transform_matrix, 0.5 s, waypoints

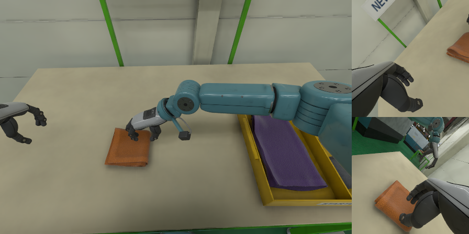R 441 72 76, 2 16 -99, 10 98 16, 37, tips 15 21 124, 21 72 125, 4 73 125. L 456 389 134, -1 1 -100, -98 21 1, 47, tips 15 -16 124, 21 -78 125, 4 -77 125. Base. Head -5 52. Camera 144 -7 555, 62 -5 -79, -8 -100 0
right matrix: -0.995 0.097 0.022 0.441 0.099 0.982 0.159 0.072 -0.006 0.160 -0.987 0.076; gripper: 0.037; thumb: 0.015 0.021 0.124; index: 0.021 0.072 0.125; middle: 0.004 0.073 0.125
left matrix: -0.210 -0.978 -0.005 0.456 -0.978 0.210 0.006 0.389 -0.005 0.007 -1.000 0.134; gripper: 0.047; thumb: 0.015 -0.016 0.124; index: 0.021 -0.078 0.125; middle: 0.004 -0.077 0.125
base: 0.000 0.000 0.000
head: -0.085 0.905

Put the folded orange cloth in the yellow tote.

right matrix: -0.994 0.105 0.021 0.440 0.107 0.982 0.157 0.071 -0.004 0.158 -0.987 0.066; gripper: 0.040; thumb: 0.015 0.019 0.124; index: 0.021 0.074 0.125; middle: 0.003 0.074 0.125
left matrix: -0.210 -0.978 -0.006 0.456 -0.978 0.210 0.006 0.389 -0.005 0.007 -1.000 0.134; gripper: 0.046; index: 0.021 -0.078 0.126
head: -0.083 0.906
